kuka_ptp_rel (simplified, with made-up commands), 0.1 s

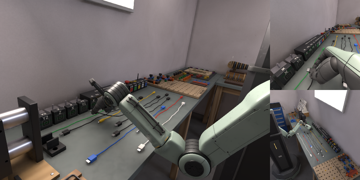R joints 74 25 101 -38 -87 94, 143 -672 56, 16 -63 -76, -97 -25 0, 4, tips 21 40 148, 21 71 150, 8 54 76, -14 52 67. Torso joints 468. Base. Camera 631 -128 425, -78 -53 -33, -58 81 9

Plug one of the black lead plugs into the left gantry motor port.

PTP_REL {A1 -0.92, A2 2.26, A3 -3.92, A4 -2.90, A5 -2.36, A6 4.92}
GRIP(0.0)
